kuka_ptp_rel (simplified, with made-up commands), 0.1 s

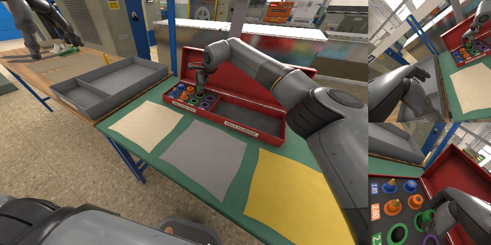R joints 93 22 -67 43 -104 62 -159, 717 84 79, 0 0 -100, 94 35 0, 27, tips 17 25 123, 25 67 124, 6 70 125, -14 43 56. L joints -23 97 70 109 102 -98 22, 413 445 322, 0 0 -100, -100 0 0, 96, tips 17 13 122, 29 -106 123, 6 -107 125, -18 -107 121. Torso joints 461. Base. Head 14 46. Camera 129 20 417, 68 17 -72, 25 -97 0

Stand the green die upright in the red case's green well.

R: PTP_REL {A1 -0.13, A2 0.14, A3 -0.09, A4 0.37, A5 -0.09, A6 -0.06, A7 0.25}
R: GRIP(12.3)
